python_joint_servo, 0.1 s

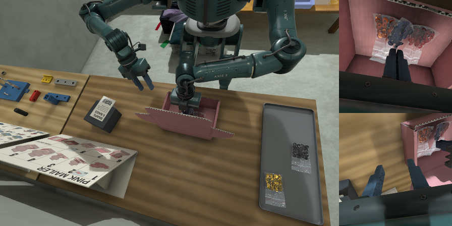R joints 80 58 -73 114 -91 79 -125, 458 -188 147, 21 30 -93, -4 95 30, 44. L joints 84 11 -91 84 72 -84 73, 507 -10 62, 22 0 -98, 2 100 1, 1. Torso joints 316. Base. Camera 781 97 702, -37 -25 -90, -27 95 -16
right.servo_j([1.401, 1.013, -1.266, 1.992, -1.590, 1.375, -2.181])
right.gripper.move(0.044)
left.servo_j([1.469, 0.198, -1.583, 1.472, 1.264, -1.472, 1.269])
left.gripper.move(0.001)
torso.move(0.316)
base.move(0.000, 0.000, 0.000)

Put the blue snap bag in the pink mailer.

right.servo_j([1.400, 1.015, -1.266, 1.995, -1.592, 1.373, -2.181])
left.servo_j([1.450, 0.197, -1.591, 1.464, 1.246, -1.456, 1.269])
left.gripper.move(0.040)
